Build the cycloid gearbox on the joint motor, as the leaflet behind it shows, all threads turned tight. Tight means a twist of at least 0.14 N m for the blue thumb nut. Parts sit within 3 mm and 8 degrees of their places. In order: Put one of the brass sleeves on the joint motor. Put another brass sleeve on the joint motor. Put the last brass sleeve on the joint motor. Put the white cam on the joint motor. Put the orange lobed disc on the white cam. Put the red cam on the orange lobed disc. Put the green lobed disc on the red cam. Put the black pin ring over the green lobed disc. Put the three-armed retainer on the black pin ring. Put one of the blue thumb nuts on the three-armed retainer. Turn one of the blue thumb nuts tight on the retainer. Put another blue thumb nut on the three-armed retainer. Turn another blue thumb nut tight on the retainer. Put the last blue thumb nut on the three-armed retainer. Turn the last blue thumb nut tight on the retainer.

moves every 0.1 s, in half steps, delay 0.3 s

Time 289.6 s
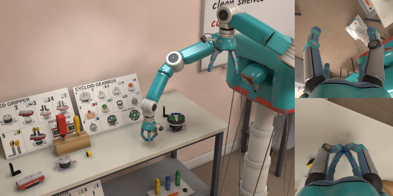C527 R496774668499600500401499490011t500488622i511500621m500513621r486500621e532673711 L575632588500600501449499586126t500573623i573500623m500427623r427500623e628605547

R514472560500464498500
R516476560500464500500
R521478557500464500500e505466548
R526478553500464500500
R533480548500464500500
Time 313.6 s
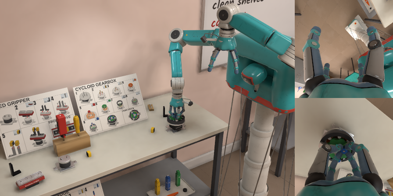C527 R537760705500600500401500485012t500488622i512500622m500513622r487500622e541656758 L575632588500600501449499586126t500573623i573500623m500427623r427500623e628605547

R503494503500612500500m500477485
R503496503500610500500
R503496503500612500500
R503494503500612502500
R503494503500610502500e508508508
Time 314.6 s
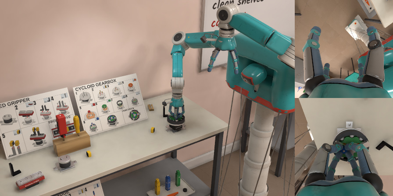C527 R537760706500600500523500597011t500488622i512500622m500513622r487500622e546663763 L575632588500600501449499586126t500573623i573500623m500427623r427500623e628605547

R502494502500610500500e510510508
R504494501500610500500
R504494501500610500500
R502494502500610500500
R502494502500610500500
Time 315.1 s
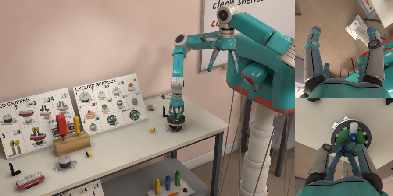C527 R537760706500600500595500531011t500488622i512500622m500513622r487500622e549667766 L575632588500600501449499586126t500573623i573500623m500427623r427500623e628605547

R502494502500612502500i479499487r521499487e512514506
R502494500500610502500
R502494500500610500500
R502494502498612500500
R502494502498586500500
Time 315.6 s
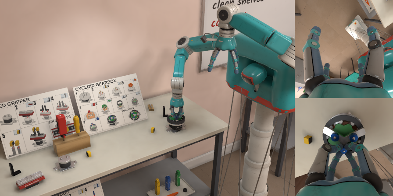C527 R537760706500600500569500427011t500488622i512500622m500513622r487500622e553672768 L575632588500600501449499586126t500573623i573500623m500427623r427500623e628605547

R502494502500542500500
hold
hold
Rt500511494i484499491m500483490r516499491
Rt500504498i494500497m500494497r506500497
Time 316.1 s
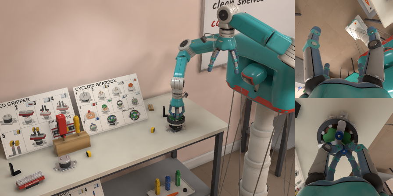C527 R537760706500600500506500400011t500488622i512500622m500513622r487500622e557677769 L575632588500600501449499586126t500573623i573500623m500427623r427500623e628605547

Rt500499500i501500500m500501500r499500500
Rt500498500i502500500m500502500r498500500
R502494500t500497500i503500500m500502500r497500500
Rt500496500i504500500m500503500r497500500
Rt500495500i506500500m500504500r495500500
Rt500495500m500504500
Rm500503500
Rt500498501r499500501
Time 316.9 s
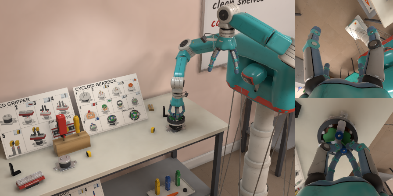C527 R537759706500600500506500400019t500484622i516500623m500517623r483500622e557676769 L575632588500600501449499586126t500573623i573500623m500427623r427500623e628605547

hold
R500496502i501500500
hold
R500494500500494500500
R502494500500482500500
R502494502500448500500e487482497
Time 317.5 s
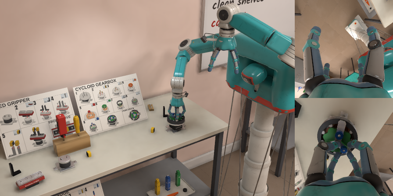C527 R537759706500600500506500400028t500479623i520500623m500521623r479500623e557676769 L575632588500600501449499586126t500573623i573500623m500427623r427500623e628605547

R500496502500414500500
R500496500500396500500
R502498500500394500500
R502498500500394500500
R502498500500394500500
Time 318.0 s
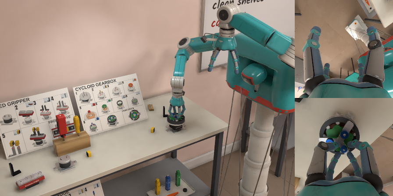C527 R537759706500600500541500409028t500479623i521500623m500521623r479500623e554673769 L575632588500600501449499586126t500573623i573500623m500427623r427500623e628605547

R500496500500392500500e484478491
R500496502500392500500
R500496502500392500500
R502498502500394500500
R502498500500394500500
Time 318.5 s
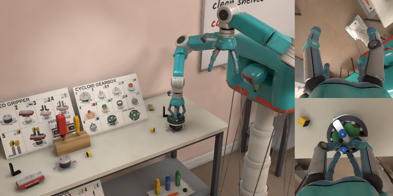C527 R537759706500600500599500484028t500479623i521500623m500521623r479500623e551669767 L575632588500600501449499586126t500573623i573500623m500427623r427500623e628605547

R500498500500392500500
R500498500500392500500e486480491
R500498502500394500500
R502496502500394500500
R504498501500394500500
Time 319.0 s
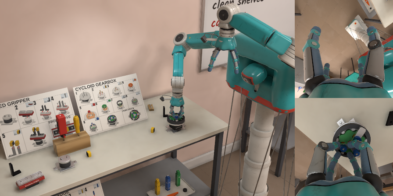C527 R537759706500600500567500574028t500479623i521500623m500521623r479500623e548665765 L575632588500600501449499586126t500573623i573500623m500427623r427500623e628605547

R502498500500392500500
R500498500500392500500
R500496500500394500500
R500496500500394500500e487482487
R502498502500392500500
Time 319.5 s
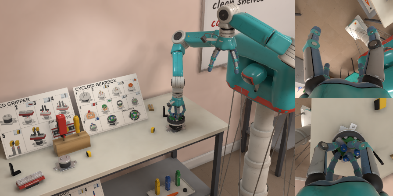C527 R537759706500600500475500597028t500479623i521500623m500521623r479500623e545661763 L575632588500600501449499586126t500573623i573500623m500427623r427500623e628605547

R500498502502394500500
R502498502502392500500
R502498500500392500500
R502496500500394500500
R500496500500394500500
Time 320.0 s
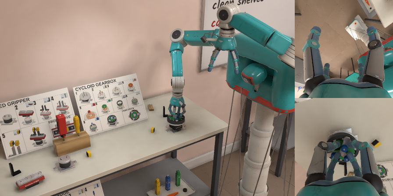C527 R537759706500600500405500532028t500479623i521500623m500521623r479500623e542657760 L575632588500600501449499586126t500573623i573500623m500427623r427500623e628605547

R500498502500394500500e489484486
R500498502500392500500
R502498500502392500500
R502498500502398500500
R502502500500422500500
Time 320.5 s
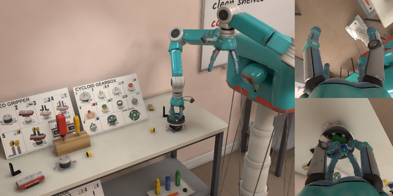C527 R537759706500600500421499438028t500479623i521500623m500521623r479500623e540654757 L575632588500600501449499586126t500573623i573500623m500427623r427500623e628605547

R502506502500450500500
R502504502500476500500
hold
hold
Rt500504500i497500500m500496500r504500500
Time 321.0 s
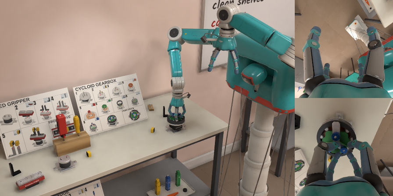C527 R537760706500600500488500401028t500479623i521500623m500521623r479500623e538652754 L575632588500600501449499586126t500573623i573500623m500427623r427500623e628605547

Rt500505500i496500500r505500500
R500498500t500505500m500496500r505500500
Rt500505500i496500500m500495500r505500500
Ri496500500m500495500r504500500
Ri496500500
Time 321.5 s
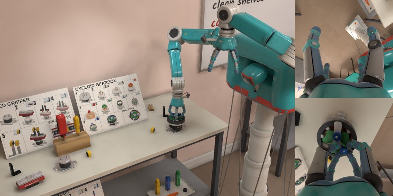C527 R537760706500600500491500400022t500483623i519500623m500518623r482500623e538652754 L575632588500600501449499586126t500573623i573500623m500427623r427500623e628605547

Rt500506497i493500496m500492496r510500495
Rt500516490i480500487m500479486r523500485
R502498502500506500500t500517489i479500486m500477484r525500483
R502498502500544500500t500509495i489500494m500486492r515500492
R502496502500586500500
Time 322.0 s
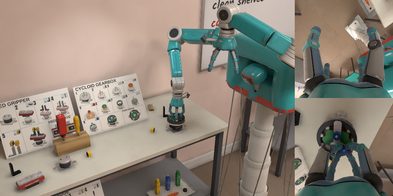C527 R537760706500600500491500400014t500487623i513500622m500514623r486500623e538652754 L575632588500600501449499586126t500573623i573500623m500427623r427500623e628605547

R502496502500606500500t500510494i487500493m500484491r516500490
R502496502500610500500t500511494r518500490e509512512
R502496502498612500500
R502496502498610500500i486500492m500483490r517500490
R502496502500610500500t500512493i485500491m500481489r518500489
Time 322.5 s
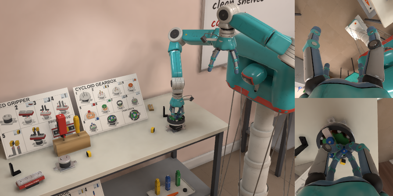C527 R537760706500600500434500424012t500488622i513500621m500514622r487500622e539654756 L575632588500600501449499586126t500573623i573500623m500427623r427500623e628605547

R500496502500612500500t500514492i482500489m500479487r521500487
R500496502500612500500t500515491i480500488m500477485r523500485e508510508
R500496502500612500500t500516490i479500487m500476484r524500484
R500496502500610500500r523500485
R502496502500610502500m500477485
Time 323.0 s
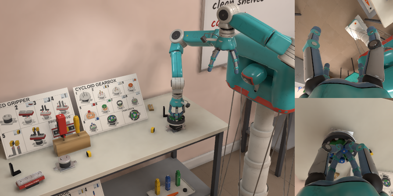C527 R537760706500600500401500517012t500488622i513500621m500513622r488500622e542658760 L575632588500600501449499586126t500573623i573500623m500427623r427500623e628605547

R502496502500610502500
R500496502500610500500e508510508
R500496502500612500500
R501496504500612502500
R503496503500610502500
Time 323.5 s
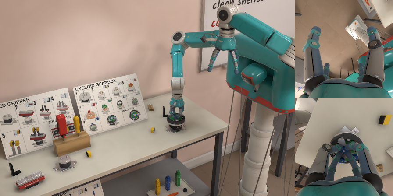C527 R537760705500600500463500593012t500488622i513500621m500513622r488500622e545662762 L575632588500600501449499586126t500573623i573500623m500427623r427500623e628605547

R503496503500610500500
R503496503500610500500e510510508
R503496503500612500500
R503496503500610500500
R503496503500610500500
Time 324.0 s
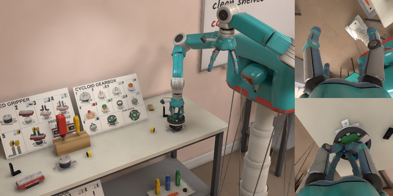C527 R537760705500600500560500580011t500488622i513500621m500513622r488500622e548665765 L575632588500600501449499586126t500573623i573500623m500427623r427500623e628605547

R502496502500610500500
R502496502502610500500e510514506
R502496502502610500500
R502496502500610500500
R502496502500610500500
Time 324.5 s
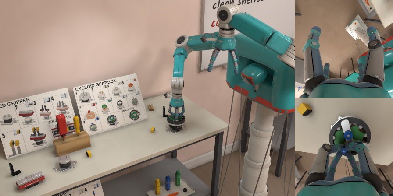C527 R537760706500600499599500490012t500488622i513500621m500513622r488500622e551670767 L575632588500600501449499586126t500573623i573500623m500427623r427500623e628605547

R502496502500610500500t500515491i482500490m501480487r521500487
R502496502500610500500t500516490i480500488m501477485r523500485
R502496502500604500500m501477485e515518505
R502496502500566500500i481500488m501478485
R502496502500526500500m501477485
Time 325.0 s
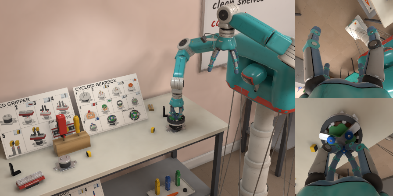C527 R537760706500600500544500410012t500488622i513500621m500513622r488500622e555675768 L575632588500600501449499586126t500573623i573500623m500427623r427500623e628605547

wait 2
Rt500512493i485500491m501482489r518500489
R502494502t500504498i495500498m500494497r506500497
Rt500499500i501500500m500501500r499500500
Rt500498500i502500500m500502500r498500500
Rt500497500i503500500m500503500r498500500
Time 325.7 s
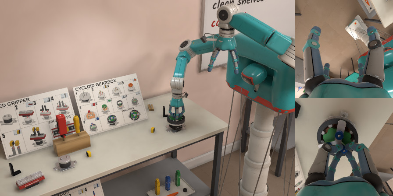C527 R537760706500600500505500400012t500488622i513500622m500514622r487500623e557678769 L575632588500600501449499586126t500573623i573500623m500427623r427500623e628605547

Rt500496500i504500500m500503500r497500500
Rt500495501i505500501m500504500r495500500
Rt500495500
Rt500497500i503500501
Rt500498500r498500500
Rm500501500
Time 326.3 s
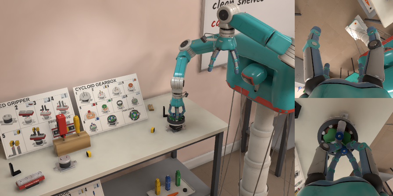C527 R537760706500600500505500400021t500483622i517500622m500518623r483500623e557677769 L575632588500600501449499586126t500573623i573500623m500427623r427500623e628605547

R502496500i501500500
R502494500
R500492500500494500500
R500492502500482500500
R502494502500448500500
R502496500500416500500
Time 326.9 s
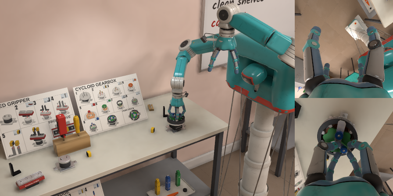C527 R537760706500600500505500400028t500479623i521500623m500521623r479500623e557677769 L575632588500600501449499586126t500573623i573500623m500427623r427500623e628605547

R500498500500400500500
R500498500500396500500e482476494
R502498502500396500500
R502498502500396500500
R502498502500396500500
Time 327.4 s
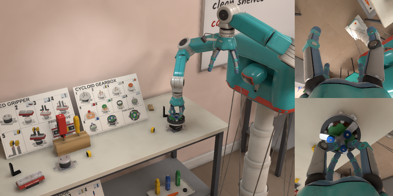C527 R537759706500600500557500418028t500479623i521500623m500521623r479500623e555674769 L575632588500600501449499586126t500573623i573500623m500427623r427500623e628605547

R500496500500396500500
R500496500500396500500
R500498502500396500500e486480493
R502498502500396500500
R502498500500396500500
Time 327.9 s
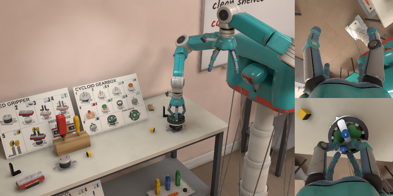C527 R537759706500600500600500500028t500479623i521500623m500521623r479500623e551669767 L575632588500600501449499586126t500573623i573500623m500427623r427500623e628605547

R502498500500396500500
R500496502500396500500
R500496502500396500500
R500498500500398500500e488484491
R502498500500396500500
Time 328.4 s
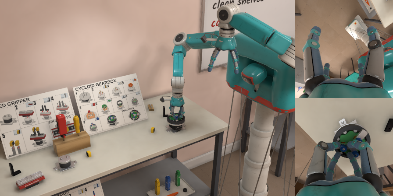C527 R537759706500600500557500582028t500479623i521500623m500521623r479500623e548665765 L575632588500600501449499586126t500573623i573500623m500427623r427500623e628605547

R502498500500396500500
R502498502500396500500
R500498502500400500500
R502502502500422500500
R500506500500450500500
